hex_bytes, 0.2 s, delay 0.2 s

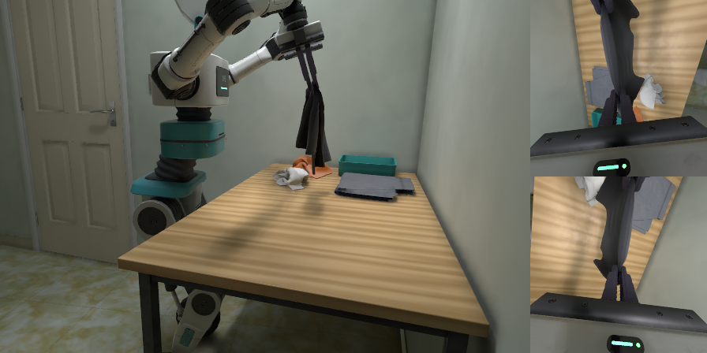R 141 -33 1066, 30 95 -4, 94 -31 -13, 7. L 163 -32 1232, 31 95 -4, -94 31 13, 8. Base. Camera 1120, 0 22 98, 100 -2 0

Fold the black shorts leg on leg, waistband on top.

800800800800800800F5A800800800800800800F5A800800800
